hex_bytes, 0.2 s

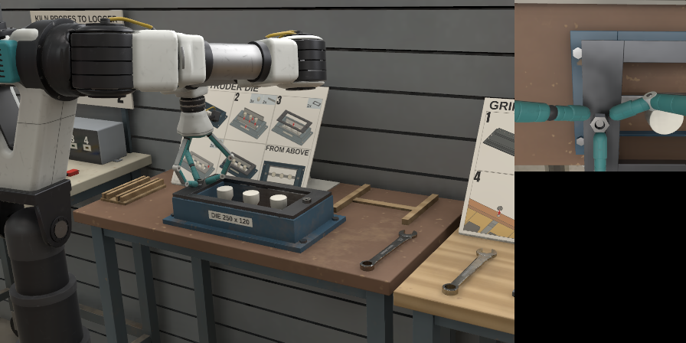R -171 564 1643, 1 100 0, 44 0 -90, 24, tips 0 -19 167, 16 9 167, -16 9 167. Base. Camera 1467, -2 30 95, 100 6 0

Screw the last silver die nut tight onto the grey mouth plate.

800800800800800800DB8800800800800800800800800800800800800
